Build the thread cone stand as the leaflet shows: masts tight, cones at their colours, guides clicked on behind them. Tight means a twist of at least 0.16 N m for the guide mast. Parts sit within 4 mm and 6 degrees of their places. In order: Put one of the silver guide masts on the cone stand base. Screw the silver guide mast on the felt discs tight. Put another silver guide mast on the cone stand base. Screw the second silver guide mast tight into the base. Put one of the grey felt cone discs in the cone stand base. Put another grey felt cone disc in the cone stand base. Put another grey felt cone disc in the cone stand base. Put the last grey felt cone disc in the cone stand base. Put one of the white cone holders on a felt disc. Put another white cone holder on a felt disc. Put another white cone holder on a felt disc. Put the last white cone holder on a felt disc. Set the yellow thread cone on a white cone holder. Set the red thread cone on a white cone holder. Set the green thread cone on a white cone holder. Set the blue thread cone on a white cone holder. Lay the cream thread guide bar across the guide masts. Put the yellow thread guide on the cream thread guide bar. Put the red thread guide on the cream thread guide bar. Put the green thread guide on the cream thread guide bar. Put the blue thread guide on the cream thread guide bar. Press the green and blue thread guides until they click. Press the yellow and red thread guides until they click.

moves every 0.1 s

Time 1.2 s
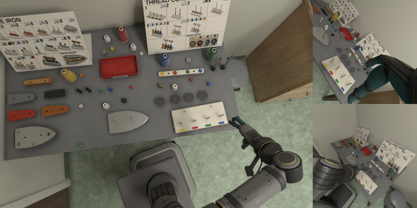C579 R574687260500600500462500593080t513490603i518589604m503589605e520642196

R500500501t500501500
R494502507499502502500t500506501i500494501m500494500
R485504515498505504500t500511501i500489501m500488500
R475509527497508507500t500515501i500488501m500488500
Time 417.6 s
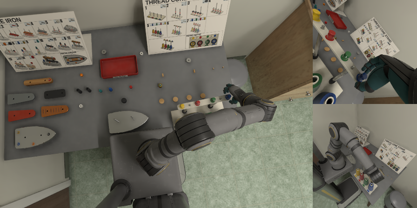C579 R580721303500600500462500593033t513516604i518562605m504563605e526639259

R500472501500503499500t500491500i500509500m500509500
R501463501501509497500
R503463502502515495500
R505466503503520494500
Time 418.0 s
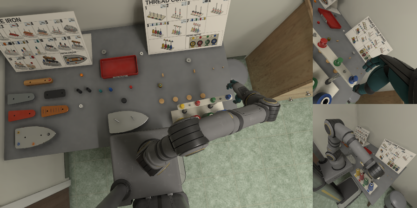C579 R580710303503600501472500596050t512508604i518571605m504571605e521635255

R507470505503522493500
R510474506502523492500
R511478507501524492500
R511482507500524492500
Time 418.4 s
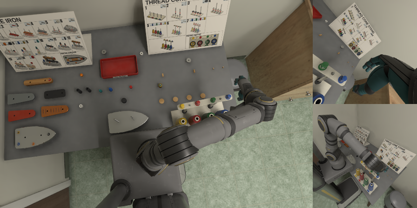C579 R584702305512599501498499600051t512508604i518571605m504571605e514632250

R511485508500524492500
R509488507500523492500
R508490507499523492500
R506493506499523491500
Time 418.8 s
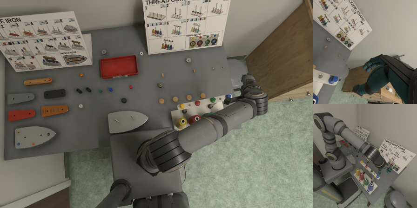C579 R587698307520598496524499597051t512508604i518571605m504571605e509630246

R503495505498524491500
R500497504498524492500
R497499504497524492500
R495501503497523492500
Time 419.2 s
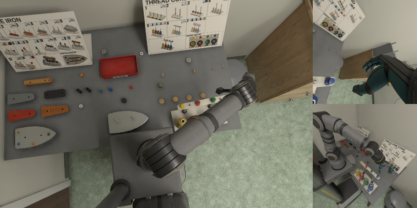C579 R587698307526596487548499588051t513508604i518571605m504571605e506630244

R492503502497523492500
R489505501496523493500
R487506499496524493500
R486507498495524493500
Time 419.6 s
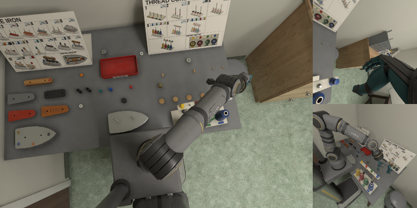C579 R583699307528593476568498573051t513508604i518571605m504571605e504629243

R485508497495524493500
R483510496494524493500
R482512496494524494500
R481513496493524494500
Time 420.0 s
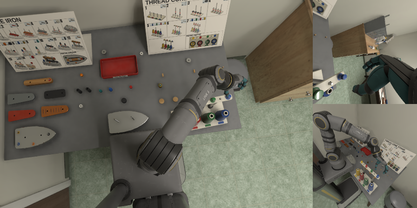C579 R578703305527589463585496553051t513508604i518571605m504571605e504630246

R482514495493524495500
R484515496493524495500
R487517497493524496500
R490521498493521497500
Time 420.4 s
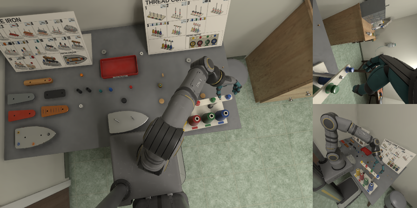C579 R573707303520584450596495529051t513508604i518571605m504571605e505631254

R494522499494518498500
R497518500
R499510500498506500500
hold
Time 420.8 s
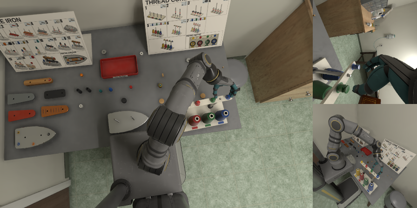C579 R571713303514582445598494517051t513508604i518571605m504571605e507634262

hold
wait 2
R501504499
R502508498
R502510498
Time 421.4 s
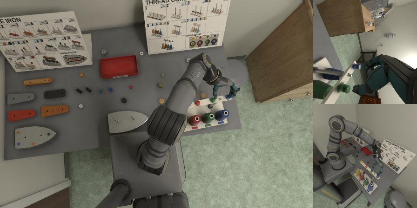C579 R571714302514582444598495516051t513508604i518571605m504571605e508634263

R501509499
R500507500
R500506501
R500507501
